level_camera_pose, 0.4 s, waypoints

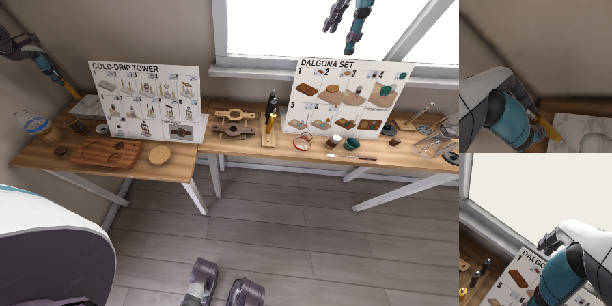R 294 168 488, -1 100 0, 1 0 100, 119, tips 21 -14 152, 30 130 154, 6 130 155. L -759 388 650, -1 100 4, 52 4 -86, 6, tips 23 -41 153, 23 -78 154, 9 -56 79. Base. Camera 550, 0 83 55, 100 0 0
R573542372499600500501500600119t500500500i500500500m500500500 L310597412499600504552504414006t500500500i500500500m500500500 B500500500

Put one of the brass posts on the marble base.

L310599412498600507552506415000t502484495i503518494m500501500
